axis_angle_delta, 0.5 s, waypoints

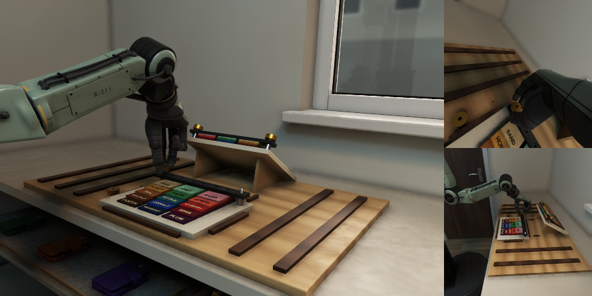R 565 -149 72, 1 0 -100, 98 19 1, 27, tips 19 33 148, 31 79 150, 8 79 149, -13 49 78. Camera -167 -533 277, 93 31 -20, 32 -95 3

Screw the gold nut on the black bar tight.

position: 0.0 0.0 0.0; rotation: 0.01 0.01 1.00 46.3; gripper: 2.2; thumb: 0.1 0.3 0.1; index: 0.0 -0.3 0.1; middle: 0.0 -0.4 0.1; ring: 0.0 0.0 0.1
